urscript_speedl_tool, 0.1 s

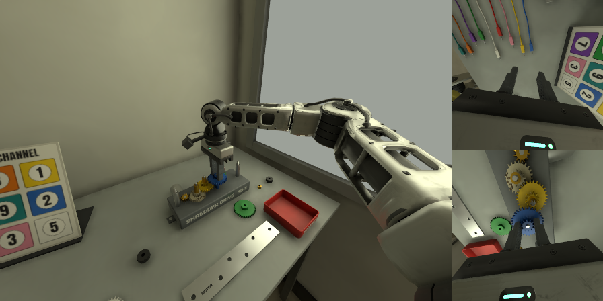R -31 310 414, 0 100 0, -61 0 79, 26. L -479 232 56, -1 100 -1, -24 0 97, 40. Base. Camera 414, 0 47 88, 100 0 0

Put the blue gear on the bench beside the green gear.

speedl(in_tool([0.017, -0.031, -0.135, 0.00, 0.00, 0.00]), a=5) # right
rq_move(255) # right
speedl(in_tool([0.000, 0.000, 0.000, 0.00, 0.00, 0.00]), a=5) # left
rq_move(161) # left
set_base([0.000, 0.000, 0.00])
